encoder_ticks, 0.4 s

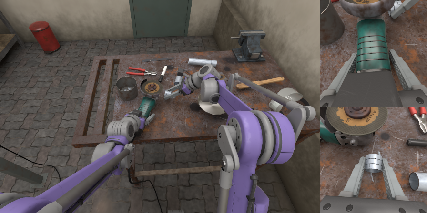R joints 6 32 114 46 75 95, 584 -82 19, 23 66 -71, 94 -34 -2, 35. L joints -12 6 136 13 33 -19, 475 37 17, 71 -29 -64, -37 -93 0, 70. Torso joints 280. Camera 32 -5 665, 59 -4 -80, -7 -100 0
2120,2410,3347,2569,2904,3126,35,1915,2118,3600,2191,2426,1837,70,280

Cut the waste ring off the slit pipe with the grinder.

2118,2413,3347,2563,2903,3127,25,1918,2133,3631,2218,2393,1814,70,279
